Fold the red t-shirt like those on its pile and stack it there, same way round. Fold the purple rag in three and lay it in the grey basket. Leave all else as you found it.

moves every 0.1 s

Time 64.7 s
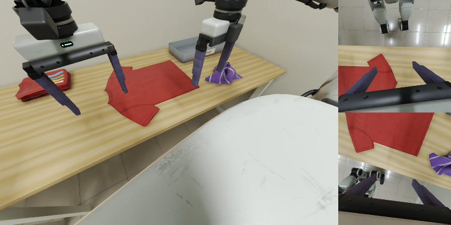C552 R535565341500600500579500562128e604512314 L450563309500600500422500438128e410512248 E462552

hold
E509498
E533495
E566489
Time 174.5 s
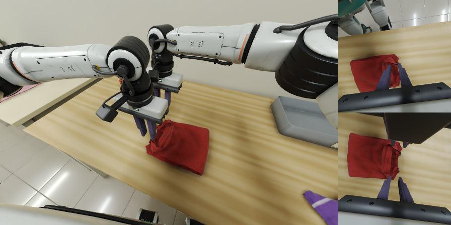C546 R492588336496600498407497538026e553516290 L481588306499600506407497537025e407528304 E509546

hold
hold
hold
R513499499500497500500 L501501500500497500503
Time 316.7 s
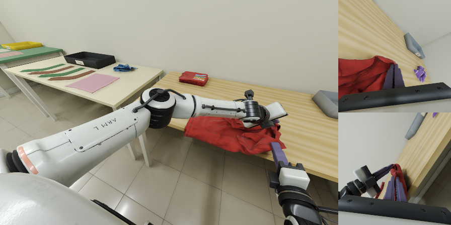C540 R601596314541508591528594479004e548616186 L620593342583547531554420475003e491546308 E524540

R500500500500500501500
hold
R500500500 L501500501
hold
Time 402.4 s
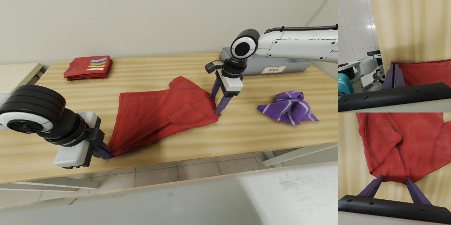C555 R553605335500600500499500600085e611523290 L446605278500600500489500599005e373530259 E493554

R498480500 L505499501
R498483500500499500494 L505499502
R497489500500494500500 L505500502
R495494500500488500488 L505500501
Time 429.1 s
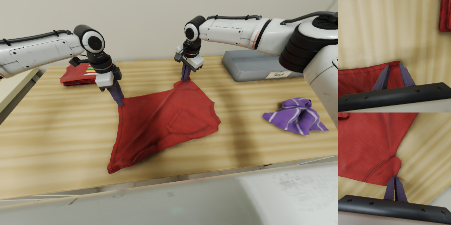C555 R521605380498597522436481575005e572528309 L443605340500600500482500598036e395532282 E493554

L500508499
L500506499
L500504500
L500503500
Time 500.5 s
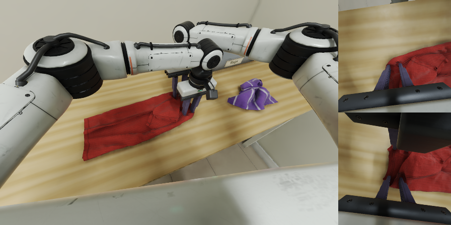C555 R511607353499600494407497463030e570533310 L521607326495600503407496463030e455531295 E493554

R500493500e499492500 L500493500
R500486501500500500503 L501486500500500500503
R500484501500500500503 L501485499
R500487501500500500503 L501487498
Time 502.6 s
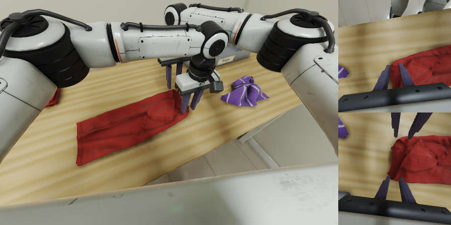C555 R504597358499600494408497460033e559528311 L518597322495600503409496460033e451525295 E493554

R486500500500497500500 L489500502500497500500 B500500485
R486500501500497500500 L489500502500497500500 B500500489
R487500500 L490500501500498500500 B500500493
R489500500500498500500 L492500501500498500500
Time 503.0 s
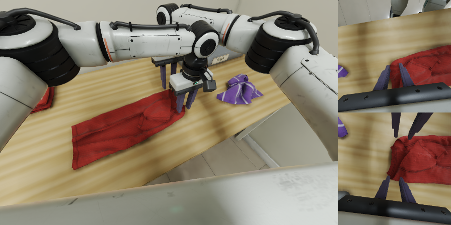C555 R498598358499600494410497456033e553529310 L514597323495600503410497456033e447524296 E493554

R491500500 L494500501500498500500
R493500500500499500500 L494500501
R496500500500499500500 L496500500500499500500
hold
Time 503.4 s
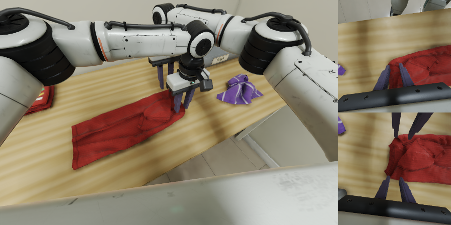C555 R496597358499600493411496455033e550529310 L512597323495600503411497454033e445524296 E493554

hold
R502505501500500501497 L503505501
R504510501501500503500 L506511502499500500500
R504512502501500503500 L507513502
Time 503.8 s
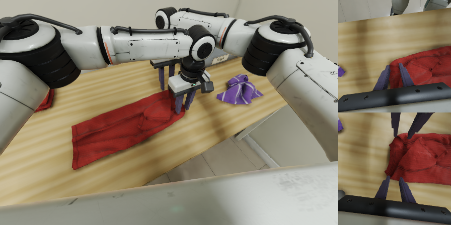C555 R497600358497600494411495454031e552530310 L513601324495600502411496454033e446526296 E493554

R504511502501501503500 L506511502499501501497
R501509501501501503500 L504510501
R501508501501500503500 L502509501499500500500
R500508501 L501508501
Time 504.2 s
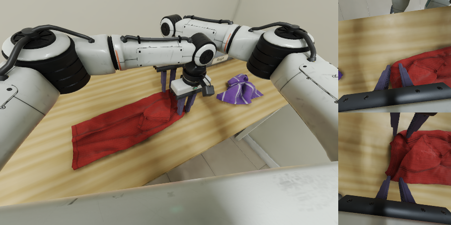C555 R497604359493600496411491455030e557533311 L515605324494600501411495455030e450529296 E493554

R500508500 L501507500
R500507500 L500507500
R500506500 L500506500
R500506500 L500505500
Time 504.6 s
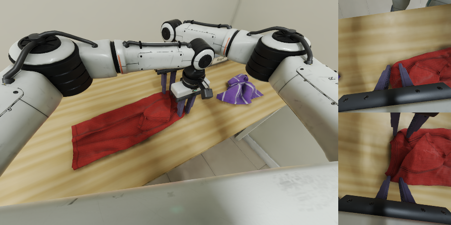C555 R497607359493600496411491455030e557535311 L515607324494600501411495455030e450531296 E493554

R500505500 L500504500
L500503500
hold
R501502500500500500492 L500501500500500500493
hold
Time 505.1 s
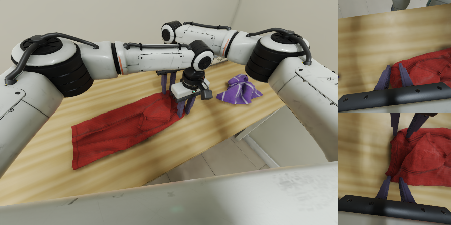C555 R497608359493600496411492455030e557535311 L515608324494600501411495455030e450531296 E493554

hold
hold
hold
R500502500
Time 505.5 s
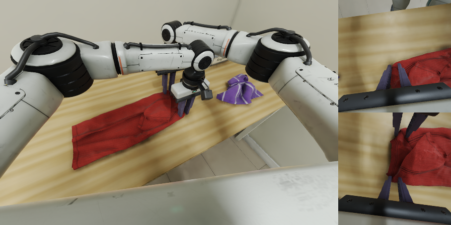C555 R497608359493600496411492455023e557535311 L515608324494600501411495455023e450531296 E493554

R500502500500500500496 L500502500500500500495
hold
hold
R500502500500500500494 L500502500500500500494
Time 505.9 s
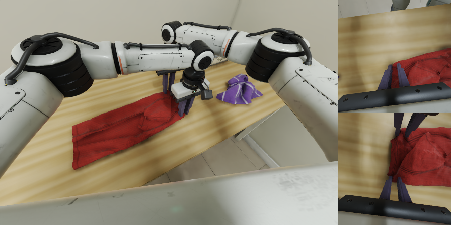C555 R497608359493600496411492455019e557535311 L515608324494600501411495455019e450531296 E493554

hold
hold
R500502500500500500493 L501502500500500500494
R500502500500500500493 L501501500500500500494
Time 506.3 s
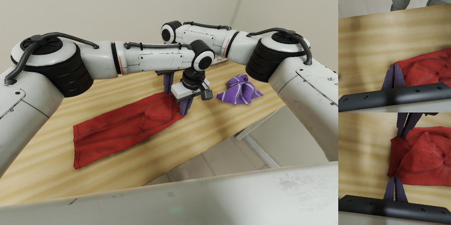C555 R497608359493600496411492455005e557535311 L515608324494600501411495455005e450531296 E493554

R501502500 L500501500500500500495
hold
hold
hold
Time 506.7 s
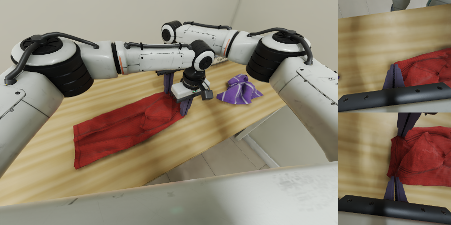C555 R497608359492600496411492455005e557535311 L515608324494600501411495455002e450531296 E493554

hold
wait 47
R500496500499501500500 L498496500500501500500
R499491499499502499500 L497490498500502499500
R497487498500502499500 L496487497501503499500
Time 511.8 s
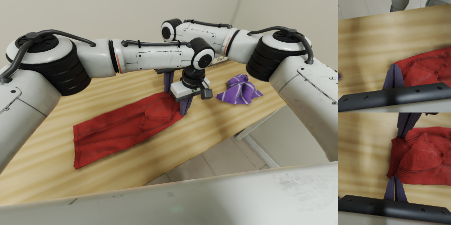C555 R497606359493600496411492456005e557534311 L514606324494600501410495456002e449530296 E493554

R497486498500502499500 L494486496501503499500
R497486498500503499500 L494486496501502499500
R496487498 L493487495501502499500e490488500
R495487497500502499500 L493487494500502500500
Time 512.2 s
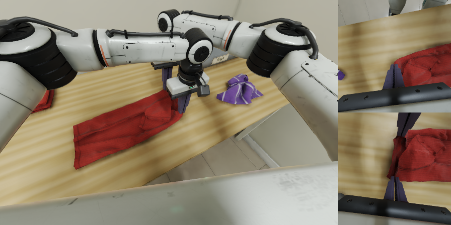C555 R496600358494600496409493459005e556531310 L512600322496600504409498460002e444526296 E493554

R495486497499503499500e495490498 L492486494500502500500
R494486496499503500500e495488499 L491486493500503500500
R494486495500504500500e497492500 L490486492501504500500
R493486494500504499500e497492498 L489486490501505500500
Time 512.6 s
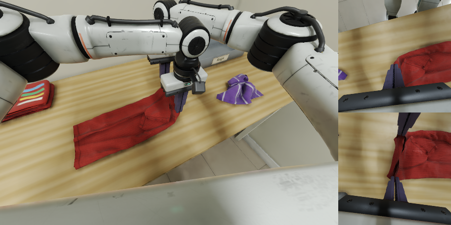C555 R493594356494600496407493464005e554527310 L508594319496600505407498464002e438522296 E493554

R493486492500504499500e496491499 L488486489501505500500
R492486491499505499500 L486485489500504500500
R491485490499505500500 L485485488500504500500
R490485489500504500500 L484486487501505500500
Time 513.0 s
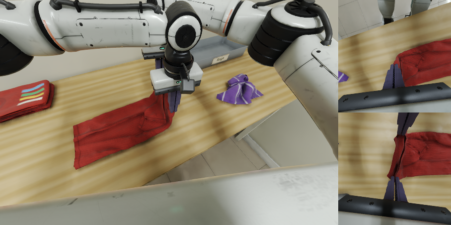C555 R490587352495600495405494471005e552524310 L502587314497600507405499470002e430518294 E493554

R490485488500504499500 L483485485501505500500
R489485488499505499500 L482485484500505500500
R489487488499504500500 L483486485500504500500
R493492493500502500500 L489492491
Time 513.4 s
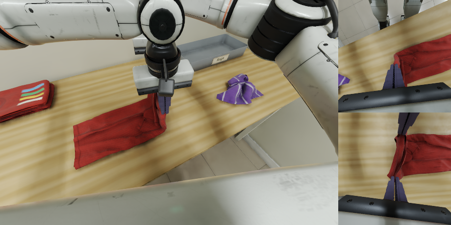C555 R485581347496600495403495477005e550520309 L494581307498600509403500477002e421514292 E493554

R498497498500501500500
hold
hold
L500500500500501500500
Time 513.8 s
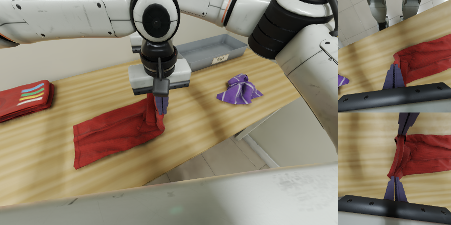C555 R484580347496600495403495478005e550520309 L493580307498600508403500477002e420514292 E493554

hold
hold
B500500501
B500500508
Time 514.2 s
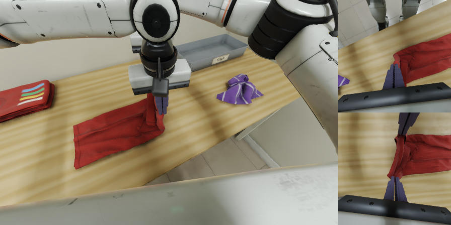C555 R484580347496600495403495478005e550520309 L493580307498600508402500478002e420514292 E493554

B500500521
R499500499 B500500535
R498500499 B500500548
R498500500 L499500499 B500500559
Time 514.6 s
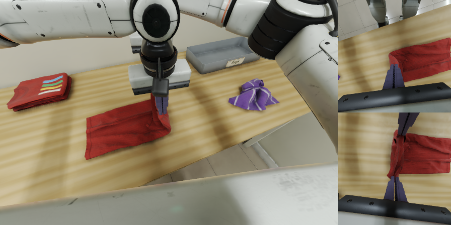C555 R484580347496600495403495478005e552520307 L493580307498600508402500478002e422514293 E493554

B500500566
L499500500 B500500570
L500500500500499500500 B500500571
R500500500 B500500569
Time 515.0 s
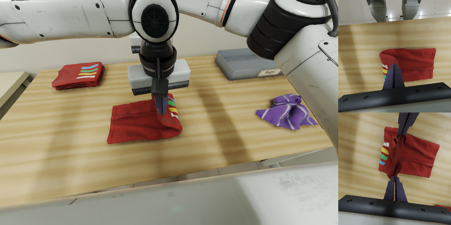C555 R484580347496600495403495478005e552520307 L493580307498600508403500477002e422514294 E493554

B500500563
B500500554
B500500543
B500500530
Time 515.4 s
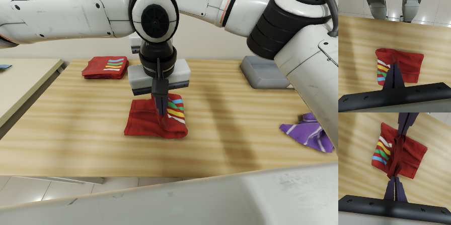C555 R484580347496600495403495478004e550520308 L493580307498600508403500477002e421514292 E493554

R501500500 B500500515
R502500500 L501500500
hold
hold
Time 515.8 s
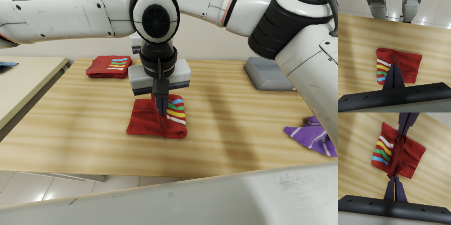C555 R484580347496600495403495478004e550520309 L493580307498600508403500477002e420514292 E493554

hold
hold
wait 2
R495503499500502500500 L492503498500502499500
R491506498500504500500 L484506497500504498500
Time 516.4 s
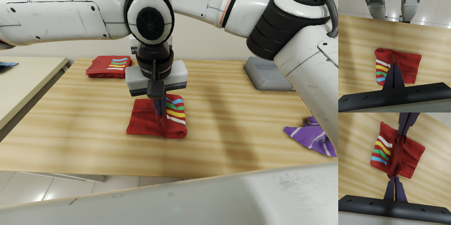C555 R483581346495600495402495480004e549520309 L491581306499600509402501479002e418515291 E493554

R489507498500504500500 L481507497500504497500
R489507498500504500500 L483507497499504498500
R490508498500505500500 L484508497499505498500
R490508499501505500500 L484509497500505498500
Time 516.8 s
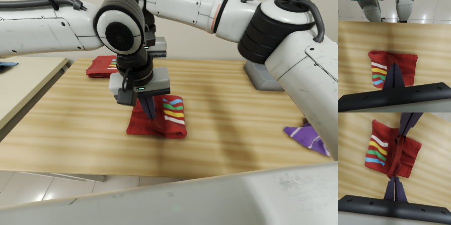C555 R478584345495600496401495487004e545522308 L483585305504600508401505487002e408518288 E493554

R490509499501504500500 L484509498500504498500
R491509498500504500500 L485509498500504498500
R491509499500505500500 L486509498500505498500
R491509499500505500500 L486509498500505498500
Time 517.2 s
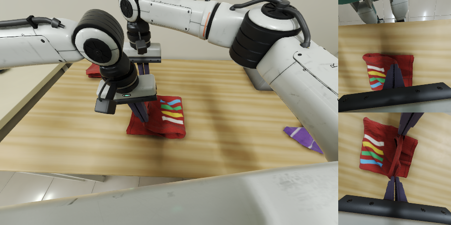C555 R475588345495600496400495493004e542524308 L478588304507599508401508493002e399522284 E493554

R492510499500503500500 L487510498499504498500
R492511499500502501500 L487511498499503498500
R492511499500502501500 L488511499500502498500
R493511498500503500500 L489512499500502498500
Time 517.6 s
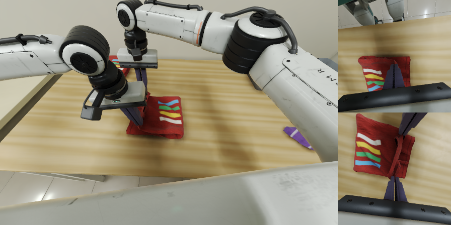C555 R471593344495600496400494498004e539527308 L471593303511599507401511498002e392527280 E493554

R492512498 L489512498499502498500
R492513499501502500500 L489512498499502497500
R493513500501502500500 L490513499500502497500
R494513499500502500500 L491514500500502498500e489505490
